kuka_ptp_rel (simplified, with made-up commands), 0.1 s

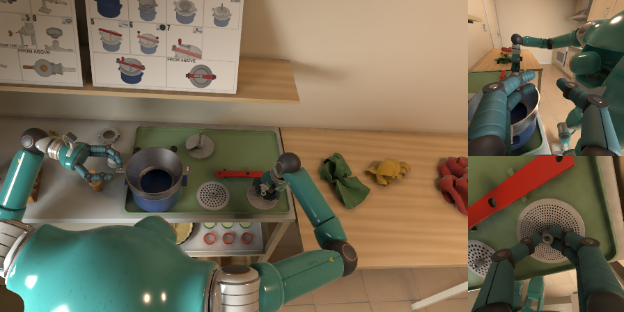R joints 48 65 -34 101 -103 86 -43, 477 -305 26, 11 15 -98, -14 -98 -16, 13, tips 0 -16 146, 12 14 147, -12 14 146. L joints 20 36 15 124 -55 85 -133, 305 150 246, -11 -99 -7, -99 10 4, 34, tips 0 26 146, 12 -25 147, -12 -25 147. Torso joints 475. Base. Camera -162 -180 1033, 61 1 -79, 18 -98 13

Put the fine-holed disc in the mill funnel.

R: PTP_REL {A1 0.00, A2 0.01, A3 0.00, A4 0.05, A5 -0.01, A6 0.01, A7 0.04}
R: GRIP(0.0)
R: SET_thumb({thumb_x 0.0, thumb_y 6.2, thumb_z -1.6})
R: SET_index({index_x 0.0, index_y 1.1, index_z -0.6})
R: SET_middle({middle_x 0.0, middle_y -3.6, middle_z -0.6})
L: GRIP(33.3)
